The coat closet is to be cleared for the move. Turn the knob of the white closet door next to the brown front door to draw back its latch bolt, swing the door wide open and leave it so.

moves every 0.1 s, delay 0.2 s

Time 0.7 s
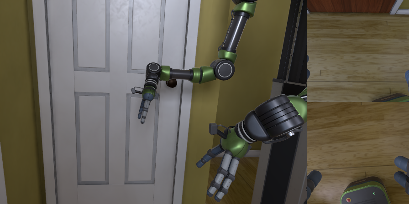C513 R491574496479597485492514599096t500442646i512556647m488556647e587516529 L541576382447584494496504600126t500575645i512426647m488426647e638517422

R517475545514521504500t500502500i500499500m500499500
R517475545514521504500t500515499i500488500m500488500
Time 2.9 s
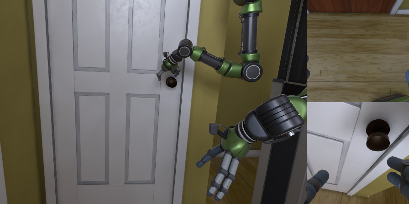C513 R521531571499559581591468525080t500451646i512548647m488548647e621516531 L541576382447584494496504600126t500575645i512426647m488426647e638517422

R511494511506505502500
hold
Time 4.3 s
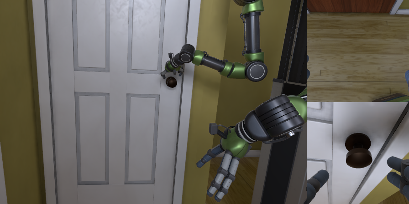C513 R528534587506550587595471511080t500451646i512548647m488548647e626515527 L541576382447584494496504600126t500575645i512426647m488426647e638517422

R506524534
R504516525
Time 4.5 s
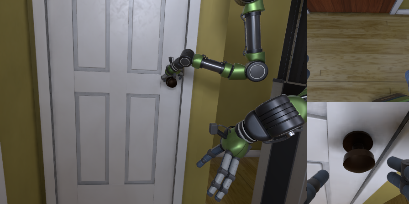C513 R529539592506550586595471511080t500451646i512548647m488548647e626515525 L541576382447584494496504600126t500575645i512426647m488426647e638517422

R503510516
hold
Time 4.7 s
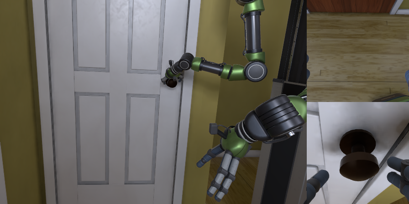C513 R530543598505550586595471511080t500451646i512548647m488548647e625515524 L541576382447584494496504600126t500575645i512426647m488426647e638517422

R502502504
hold
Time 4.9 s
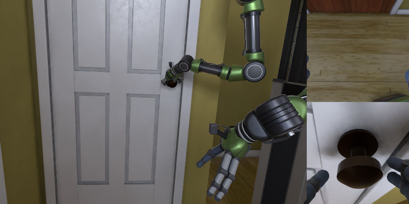C513 R530545602505550586595472511080t500451646i512548647m488548647e624515523 L541576382447584494496504600126t500575645i512426647m488426647e638517422

hold
hold
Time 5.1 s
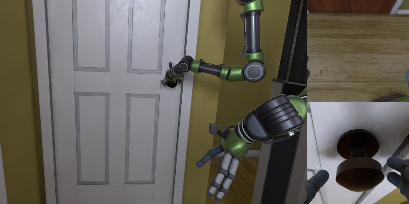C513 R530546602505550586595472511080t500451646i512548647m488548647e624515523 L541576382447584494496504600126t500575645i512426647m488426647e638517422

hold
hold
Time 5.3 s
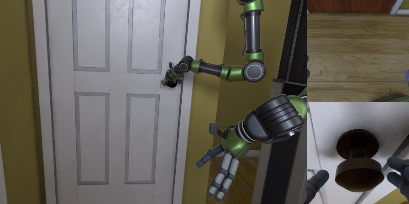C513 R530546602505550586595472511080t500451646i512548647m488548647e624515523 L541576382447584494496504600126t500575645i512426647m488426647e638517422

R502499500
hold
hold
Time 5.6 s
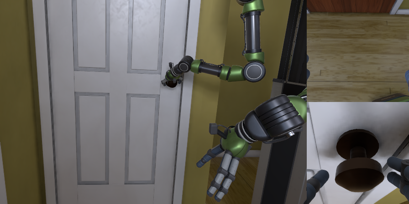C513 R530546602505550586595472511080t500451646i512548647m488548647e624515523 L541576382447584494496504600126t500575645i512426647m488426647e638517422

hold
hold
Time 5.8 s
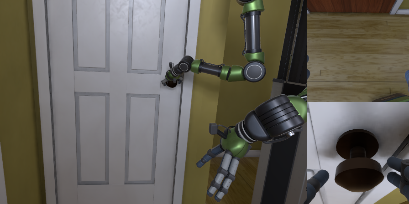C513 R530546602505550586595472511080t500451646i512548647m488548647e624515523 L541576382447584494496504600126t500575645i512426647m488426647e638517422

Rt500509500i500492500m500492500
Rt500511500i500489500m500489500
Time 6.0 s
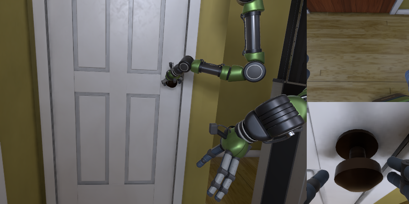C513 R530546602505550586595472511080t500451646i512548647m488548647e624515523 L541576382447584494496504600126t500575645i512426647m488426647e638517422

Rt500511500i500489500m500489500
Rt500512500i500488500m500488500
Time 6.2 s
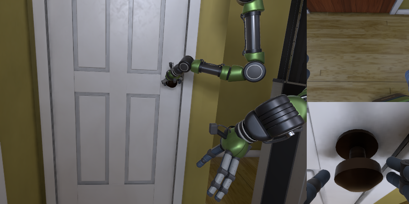C513 R530546602505550586595472511068t500457646i512542647m488542647e624515523 L541576382447584494496504600126t500575645i512426647m488426647e638517422

Rt500504499i500497499m500497499
Rt500514497i500490498m500490498
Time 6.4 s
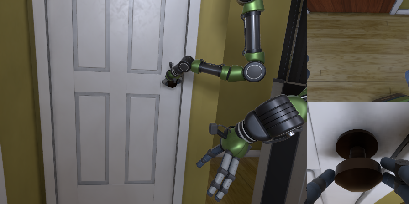C513 R530546602505550586595472511057t500463646i512536647m488537647e624515523 L541576382447584494496504600126t500575645i512426647m488426647e638517422

Rt500526492i500482495m500480495
Rt500532489i500476494m500475494
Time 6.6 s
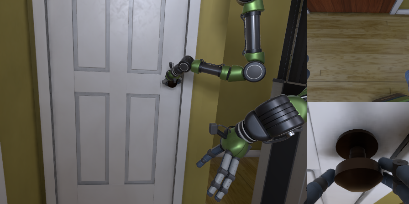C513 R530546602505550586595472511056t500463645i512536647m488537647e624515523 L541576382447584494496504600126t500575645i512426647m488426647e638517422

R501499500501500498500m500475494
R501498499501500495500t500532489i500475494m500472493
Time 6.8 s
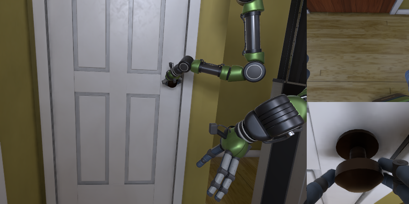C513 R530546603505550586595472511053t500465645i512534646m488536646e624515523 L541576383447584494496504600126t500575645i512426647m488426647e638517422

R501497498501500490500
R500497498502501484500
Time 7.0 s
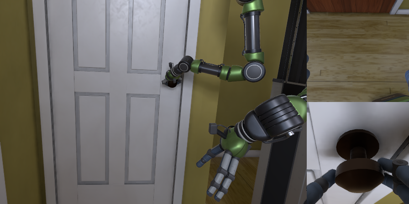C513 R530546603505550586595471511053t500466644i512534646m488536646e624515523 L541576383447584494496504600126t500575645i512426647m488426647e638517422

R500497498502501479500
R499497498502501477500
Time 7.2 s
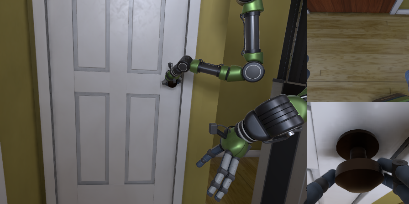C513 R530546603509549587592463511052t500465645i512534646m488536646e622516524 L541576383447584494496504600126t500575645i512426647m488426647e638517422

R499497498502500476500
R499497498502500475500
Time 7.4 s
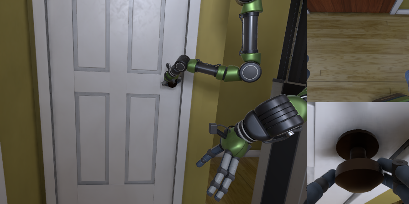C513 R530546603514547587589455510052t500465645i512534646m488536646e620516525 L541576383447584494496504600126t500575645i512426647m488426647e638517422

R499497498502500475500
R499497498502500475500
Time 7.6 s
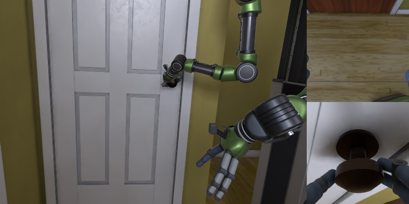C513 R530546603520543588582443509052t500465645i512534646m488536646e616517527 L541576383447584494496504600126t500575645i512426647m488426647e638517422

R499497498502500475500
R499497498503500475500
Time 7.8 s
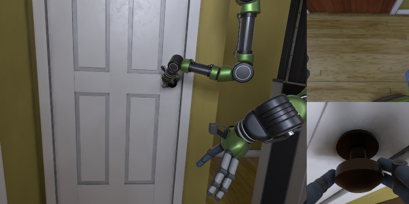C513 R530546603527538589571430508052t500465645i512534646m488536646e610517529 L541576383447584494496504600126t500575645i512426647m488426647e638517422

R499498498503500476500
R499498498502500476500
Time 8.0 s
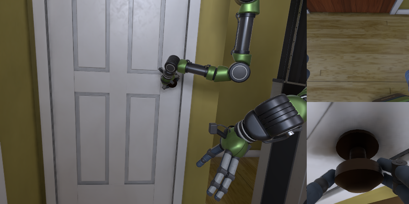C513 R530546603532532589561421507052t500465645i512533646m488535646e606517530 L541576383447584494496504600126t500575645i512426647m488426647e638517422

R499497495502501479500
R499497490502502483500
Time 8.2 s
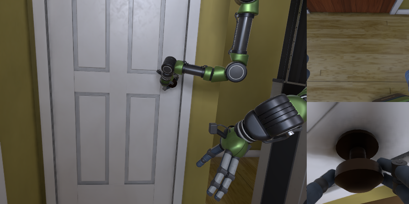C513 R530546603534528590552415506052t500465644i512533646m488535646e604517531 L541576383447584494496504600126t500575645i512426647m488426647e638517422

R499497481501503489500
R499497470501504495500
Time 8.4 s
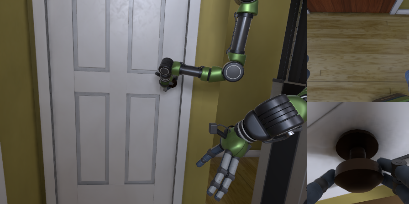C513 R530546602538522590542409505052t500465645i512533646m488535646e601517532 L541576383447584494496504600126t500575645i512426647m488426647e638517422

R498496455501506500500
R496496442501508505500
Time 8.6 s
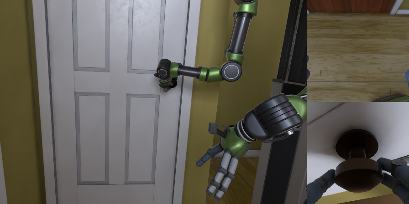C513 R530546601540520589537407504053t500465644i512534647m488535647e599517532 L541576383447584494496505600126t500575645i512426647m488426647e638517422

R493496434501509510500 L501501498
R491496431501510514500 L501500500
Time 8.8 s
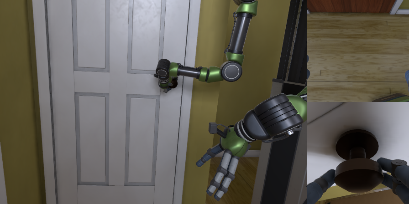C513 R530546594543520588538407502053t500465644i512533647m488535646e598517532 L541576383447584494496504600126t500575645i512426647m488426647e638517422

R489496430502510516500
R487496429502511517500
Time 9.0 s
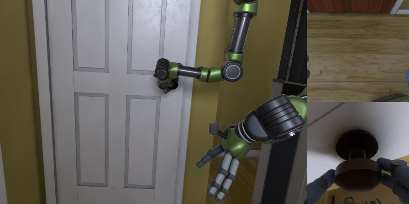C513 R530546583546522586543410500052t500465644i512533647m488535646e598517531 L541577382447584494496504600126t500575645i512426647m488426647e638517422

R485496429503511518500
R483496428503511519500
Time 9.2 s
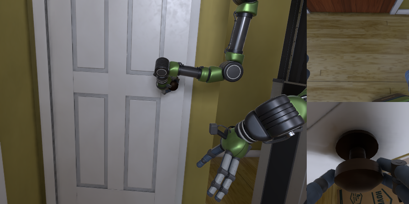C513 R528546569549527583552415497052t500465644i512533647m488535646e596517530 L541576383447584494496504600126t500575645i512426647m488426647e638517422

R482496432503511518500
R482496437503510516500
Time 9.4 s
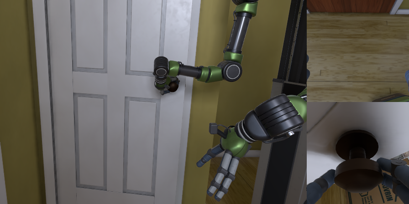C513 R527546561551530581558419494052t500465644i512533647m488535646e595517529 L541576383447584494496504600126t500575645i512426647m488426647e638517422

R484496449503508513500
R488497463503506510500
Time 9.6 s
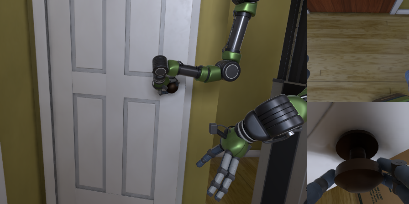C513 R525546550552534578565425489052t500465644i512533647m488535646e592516527 L541576383447584494496504600126t500575645i512426647m488426647e638517422

R492497478
hold
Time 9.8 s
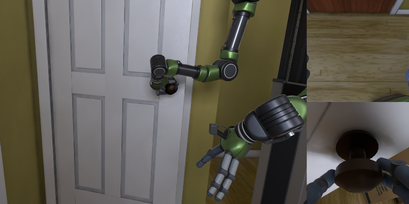C513 R522546540553537576571431485052t500465644i512533647m488535646e587515524 L541577382447585494496504600126t500575645i512426647m488426647e638517422

hold
hold
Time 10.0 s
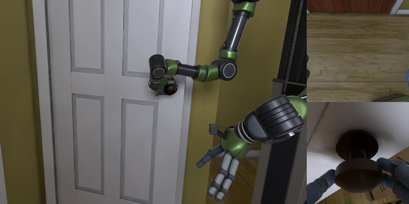C513 R522546538553538575572432483052t500465644i512533647m488535646e586515523 L541577382447584494496504600126t500575645i512426647m488426647e638517422

hold
hold
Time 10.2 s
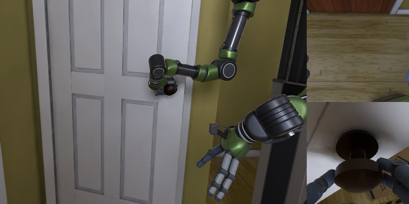C513 R522546538553538575572433483052t500465644i512533647m488535646e585515523 L541576383447584494496504600126t500575645i512426647m488426647e638517422

R501499500
hold
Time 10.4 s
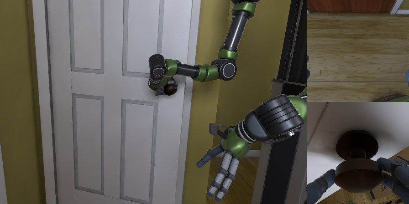C513 R522546537553538575572433483052t500465644i512533647m488535646e585515523 L541576383447584494496504600126t500575645i512426647m488426647e638517422

hold
hold
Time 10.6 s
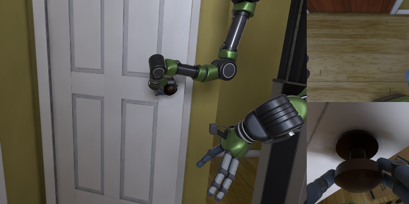C513 R522546537553539575572433483052t500465644i512533647m488535646e585515523 L541577383447584494496504600126t500575645i512426647m488426647e638517422

Rt500527493i500481495m500478495
Rt500510498i500493499m500491499
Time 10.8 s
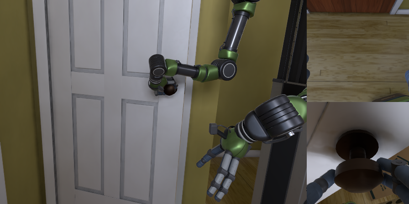C513 R522546537553539575572433483052t500465644i512533647m488535646e586515523 L541577383447584494496504600126t500575645i512426647m488426647e638517422

Rt500499500i500501500m500501500
Rt500498500i500502500m500502500
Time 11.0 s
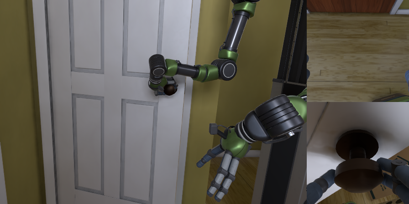C513 R522546537553539575572433483053t500464645i512534647m488536647e586515523 L541577383447584494496504600126t500575645i512426647m488426647e638517422

Rt500498500i500503500m500503500
Rt500497500i500504500m500504500
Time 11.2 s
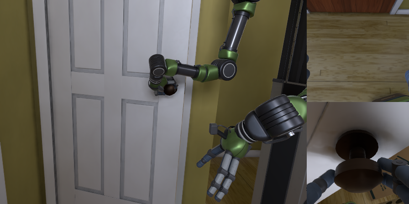C513 R522546537553539575572433483056t500463645i512535647m488537647e586515523 L541577382447584494496504600126t500575645i512426647m488426647e638517422

Rt500489501i500513500m500511500
Rt500489501m500509500
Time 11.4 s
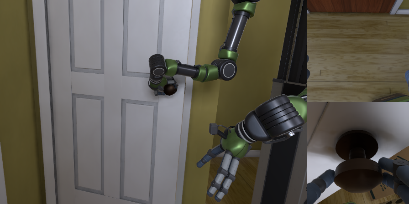C513 R522546537553538575572433483059t500461645i512536647m488538647e585515523 L541577383447584494496504600126t500575645i512426647m488426647e638517422

Rt500492501i500508500
hold
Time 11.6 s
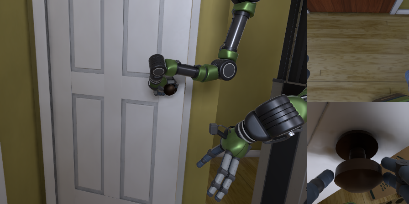C513 R522546537553538575572433483075t500454645i512545647m488545647e585515523 L541577382447584494496504600126t500575645i512426647m488426647e638517422

R501500500
R499499495
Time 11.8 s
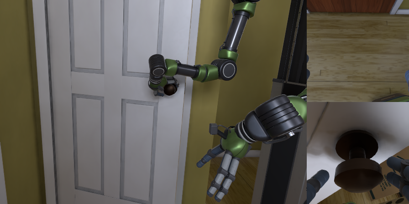C513 R522546537553538575572433483079t500451646i512547647m488547647e585515523 L541577382447584494496504600126t500575645i512426647m488426647e638517422

R498500488499500500500t500501500
R500504480495499498500
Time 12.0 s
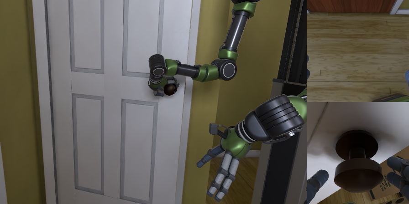C513 R522546537553538575572433483080t500450646i512547647m488547647e585515523 L541577382447584494496504600126t500575645i512426647m488426647e638517422

R504510475489497496500
R510518473483496493500
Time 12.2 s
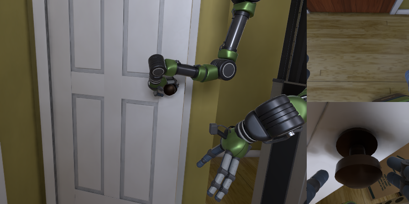C513 R521546534553539575572432484079t500451646i512547647m488547647e584515522 L541577383447584494496504600126t500575645i512426647m488426647e638517422

R515524474479495492500
R522532475477494492500
